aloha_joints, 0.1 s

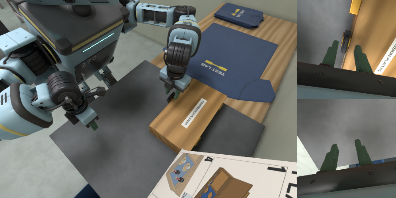R joints 125 63 -80 131 101 -99 -19, 383 -259 953, 0 0 -100, 100 -1 0, 36. L joints 125 18 -84 85 -87 98 -23, 540 53 947, 0 0 -100, 100 -2 0, 35. Torso joints 357. Base. Camera 718 -310 1464, -38 44 -81, 77 63 -2
[2.176, 0.306, -1.469, 1.488, -1.516, 1.703, -0.397, 0.32, 2.183, 1.091, -1.394, 2.295, 1.764, -1.726, -0.335, 0.33, 0.357, 0.000, 0.000, 0.000]

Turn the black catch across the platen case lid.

[2.162, 0.309, -1.476, 1.496, -1.528, 1.689, -0.395, 0.32, 2.183, 1.091, -1.394, 2.295, 1.765, -1.726, -0.334, 0.33, 0.357, 0.000, 0.000, 0.000]
